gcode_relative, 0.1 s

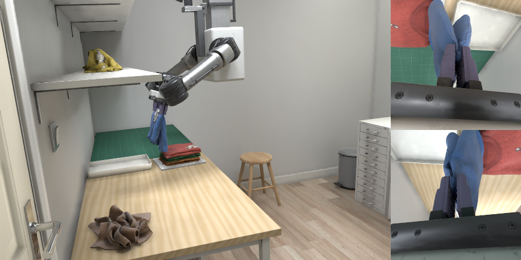R 370 -68 308, 26 3 -97, -96 -11 -26, 8. L 354 62 308, 26 3 -96, 96 11 26, 7. Base. Camera 611 1742 576, -24 -95 -22, -96 26 -6

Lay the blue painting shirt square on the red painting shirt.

T1 G91 G1 X-2.3 Y-0.6 Z-4.0 A-0.1 B-0.5 C-0.5 S6.9
T2 G91 G1 X-2.3 Y-0.6 Z-4.0 A-0.1 B-0.5 C-0.1 S4.5
